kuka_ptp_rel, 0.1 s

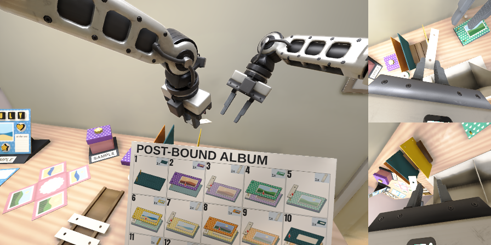R joints 114 36 -113 62 -43 86 59, 541 -193 1059, -7 45 -89, -61 -73 -32, 36. L joints 139 -2 -131 86 -49 43 16, 505 -66 1065, 42 -22 -88, -72 -67 -18, 23. Torso joints 376. Base. Camera 130 -9 1274, 87 -8 -49, -9 -100 0

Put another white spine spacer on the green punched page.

R: PTP_REL {A1 -0.25, A2 -3.00, A3 0.17, A4 -3.63, A5 0.75, A6 2.56, A7 0.49}
L: PTP_REL {A1 -0.94, A2 -1.74, A3 2.37, A4 -2.38, A5 -2.65, A6 3.55, A7 4.01}
L: GRIP(18.9)
SET_torso({t1 0.8})
